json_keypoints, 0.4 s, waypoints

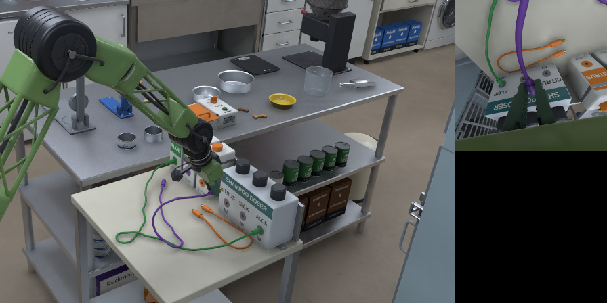R 867 -96 143, 41 -7 -91, 18 98 0, 14. Base. Camera -179 -986 1053, 67 55 -49, 67 -74 9
{"arm": {"points": [818.0, -87.4, 252.2, 863.7, -112.7, 142.8, 869.8, -79.2, 142.9]}, "base": [0.0, 0.0, 0.000]}

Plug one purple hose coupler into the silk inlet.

{"arm": {"points": [843.0, -128.6, 173.5, 890.1, -147.2, 64.2, 893.6, -127.6, 64.3]}, "base": [0.0, -0.1, 0.000]}
